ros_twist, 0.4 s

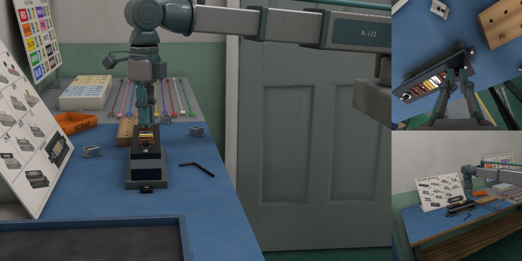R 759 222 946, 0 0 -100, -46 -89 0, 11. Base. Camera 743 1370 1217, -8 -96 -25, -100 8 0

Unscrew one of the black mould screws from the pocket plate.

twist: {linear: {x: 0.000, y: 0.000, z: 0.000}, angular: {x: 0.00, y: 0.00, z: 0.79}}
gripper: {position: 0.026}
cmd_vel: {linear: {x: 0.000, y: 0.000}, angular: {z: 0.000}}
